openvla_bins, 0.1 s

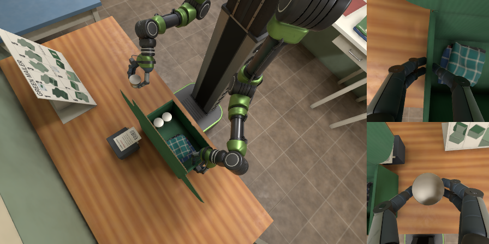R -231 -201 833, -55 59 59, -63 -76 17, 47, tips 0 -32 145, 12 32 146, -12 32 146. L 60 207 813, -41 50 77, -60 -78 19, 5, tips 0 13 146, 12 -9 147, -12 -9 147. Base. Camera 934, 12 -32 -94

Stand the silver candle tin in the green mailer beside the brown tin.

126 126 128 128 129 130 65 128 128 128 128 128 128 128 128 128 124 123 129 128 128 128 0 128 128 128 128 128 128 128 128 128 128 128 128
